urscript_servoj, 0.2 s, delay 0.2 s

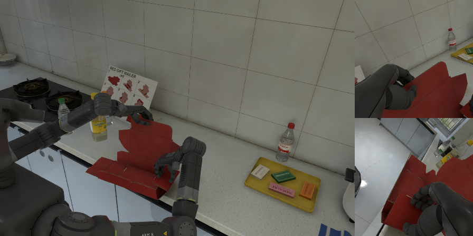R joints 63 33 -29 80 87 -101 -56, 530 -201 897, 0 5 -100, 0 100 5, 40, tips 15 19 125, 21 74 125, 4 74 125, -13 75 122, -27 77 109. L joints 83 14 -52 89 43 -73 53, 619 -47 1051, 21 -40 -89, -93 19 -31, 0, tips 19 -60 115, 21 -72 125, 4 -66 124, -12 -64 121, -27 -83 110. Torso joints 218. Base. Camera -220 -642 1702, 76 40 -51, 49 -87 4
servoj([1.0916, 0.5748, -0.5005, 1.3952, 1.5254, -1.7557, -0.9799]) # right
rq_move(148) # right
set_thumb([0.015, 0.019, 0.125]) # right
set_index([0.021, 0.074, 0.125]) # right
set_middle([0.004, 0.074, 0.125]) # right
set_ring([-0.013, 0.075, 0.122]) # right
set_little([-0.027, 0.077, 0.109]) # right
servoj([1.4435, 0.2501, -0.9073, 1.5578, 0.7463, -1.2733, 0.9244]) # left
rq_move(255) # left
set_thumb([0.019, -0.060, 0.115]) # left
set_index([0.021, -0.072, 0.125]) # left
set_middle([0.004, -0.066, 0.124]) # left
set_ring([-0.012, -0.064, 0.121]) # left
set_little([-0.027, -0.083, 0.110]) # left
set_torso([0.218])
set_base([0.000, 0.000, 0.0000])

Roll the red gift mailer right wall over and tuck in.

servoj([1.1222, 0.5603, -0.5207, 1.2978, 1.5406, -1.8050, -1.1250]) # right
rq_move(149) # right
set_thumb([0.015, 0.019, 0.124]) # right
set_ring([-0.013, 0.075, 0.121]) # right
set_little([-0.027, 0.076, 0.109]) # right
servoj([1.4370, 0.2484, -0.9125, 1.5475, 0.7527, -1.2709, 0.9153]) # left
set_thumb([0.013, -0.076, 0.103]) # left
set_index([0.021, -0.051, 0.119]) # left
set_middle([0.005, -0.054, 0.119]) # left
set_ring([-0.012, -0.063, 0.121]) # left
set_base([0.000, 0.000, -0.0001])
